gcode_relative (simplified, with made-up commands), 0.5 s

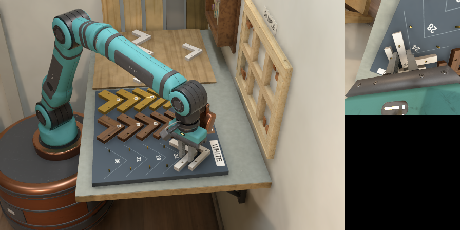R 510 -705 42, 0 0 -100, -63 78 0, 23. Camera 254 -1600 946, 18 76 -62, 97 -23 0

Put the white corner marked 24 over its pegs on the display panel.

G91 G1 X18.5 Y62.1 Z27.9 A1.0 B-1.8 C0.0 S33.7
